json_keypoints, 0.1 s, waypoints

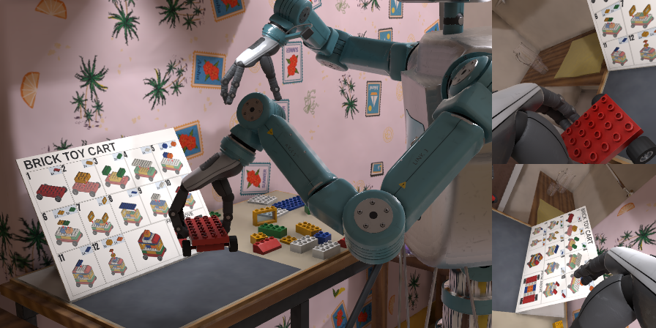R 462 -200 352, 0 0 -100, 94 34 0, 96, tips 15 -12 123, 21 106 124, 4 106 125. L 536 224 184, -1 1 -100, -97 -23 0, 57, tips 16 -10 124, 24 -82 125, 6 -82 125. Base. Camera 397 1428 585, 5 -97 -23, -100 -5 -2
{"right": {"points": [461.7, -200.0, 472.4, 407.3, -220.1, 352.4, 516.2, -180.2, 352.4], "thumb": [15.1, -12.1, 123.1], "index": [21.2, 105.7, 124.2], "middle": [4.0, 106.4, 125.3]}, "left": {"points": [536.6, 223.6, 304.1, 498.3, 215.4, 184.3, 573.4, 233.1, 184.0], "thumb": [15.9, -9.5, 124.4], "index": [23.9, -81.7, 125.4], "middle": [6.3, -81.6, 124.9]}, "base": [0.0, 0.0, 0.000]}

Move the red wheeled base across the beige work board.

{"right": {"points": [460.1, -199.7, 472.4, 406.7, -220.5, 352.1, 515.4, -179.9, 352.8], "thumb": [15.0, -12.0, 123.1], "index": [21.2, 105.6, 124.3], "middle": [4.0, 106.3, 125.3]}, "left": {"points": [530.9, 168.8, 275.7, 499.1, 165.0, 155.8, 561.7, 171.8, 155.5], "thumb": [18.4, -48.7, 115.3], "index": [21.8, -61.1, 122.3], "middle": [5.6, -62.1, 119.9]}, "base": [0.0, 0.3, 0.001]}
